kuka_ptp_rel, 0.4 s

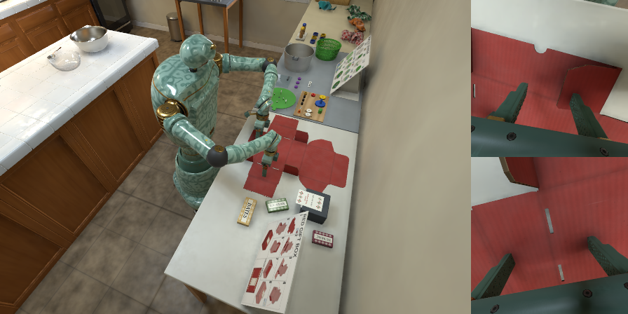R joints 98 27 -102 86 115 -92 87, 542 -127 15, 1 0 -100, 0 100 0, 109. L joints 98 27 -99 110 110 -83 107, 438 39 42, 1 -20 -98, 0 98 -20, 64. Torso joints 268. Base. Camera 667 -878 1030, -24 58 -78, 93 37 -1

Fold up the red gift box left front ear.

R: PTP_REL {A1 3.65, A2 0.49, A3 0.52, A4 2.43, A5 3.46, A6 -2.73, A7 1.94}
R: GRIP(100.3)
L: PTP_REL {A1 2.31, A2 0.76, A3 2.13, A4 -6.69, A5 6.35, A6 -3.13, A7 -7.49}
L: GRIP(100.0)
SET_base({forward 0.0, left 0.2, turn_left 0.05})
